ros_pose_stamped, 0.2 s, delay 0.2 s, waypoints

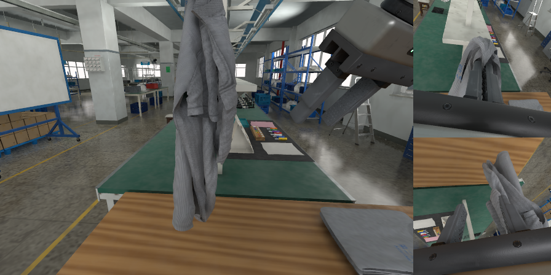R 412 -121 520, 47 35 -81, -42 90 14, 50. L 551 61 751, 94 -20 -26, -20 -98 0, 4. Base. Head 5 18. Camera 133 8 574, 95 8 -31, 9 -100 0
right_pose: {position: {x: 0.4116, y: -0.1205, z: 0.5202}, orientation: {x: -0.187, y: 0.932, z: 0.132, w: 0.280}}
right_gripper: {position: 0.0500}
left_pose: {position: {x: 0.5506, y: 0.0609, z: 0.7507}, orientation: {x: 0.791, y: -0.081, z: 0.603, w: 0.063}}
left_gripper: {position: 0.0037}
base: {forward: 0.0000, left: 0.0000, turn_left: 0.000}
head: {pan: 0.086, tilt: 0.315}

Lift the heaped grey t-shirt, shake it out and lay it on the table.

right_pose: {position: {x: 0.4198, y: -0.1199, z: 0.5282}, orientation: {x: -0.249, y: 0.876, z: 0.177, w: 0.372}}
left_pose: {position: {x: 0.5504, y: 0.0610, z: 0.7510}, orientation: {x: 0.794, y: -0.079, z: 0.600, w: 0.062}}
left_gripper: {position: 0.0015}
base: {forward: -0.0001, left: 0.0000, turn_left: 0.000}
